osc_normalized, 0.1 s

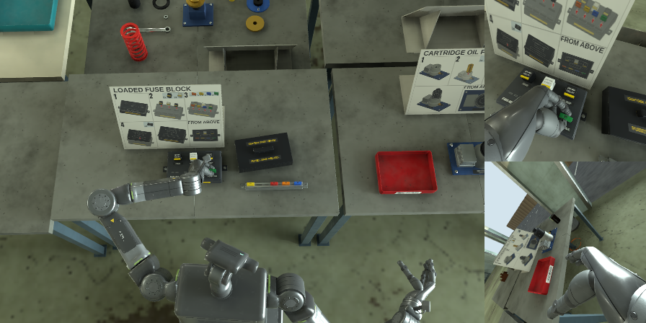R 174 -648 187, 95 20 -24, 12 -95 -30, 96, tips 15 -12 123, 21 106 124, 4 106 125, -13 107 122, -28 104 102. L 511 83 68, 18 -58 -79, -68 -65 32, 0, tips 2 -42 121, 20 -54 124, 6 -44 62, -10 -43 56, -22 -41 51. Base. Camera -64 -101 1783, 34 4 -94, 6 -100 -2

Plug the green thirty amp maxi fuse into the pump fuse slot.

[0.000, 0.000, 0.000, 0.000, 0.000, 0.000, -1.00, 0.000, 0.000, 0.000, 0.000, 0.000, 0.000, 0.000, 0.000, 0.000, 0.000, 0.000, 0.000, 0.000, 0.000, 0.000, -0.001, 0.004, 0.011, 0.000, 0.000, 0.000, 1.00, 0.002, 0.007, 0.000, 0.000, 0.000, 0.000, 0.000, 0.000, 0.000, 0.000, 0.000, 0.000, 0.000, 0.000, 0.000, 0.000, 0.000, 0.000]
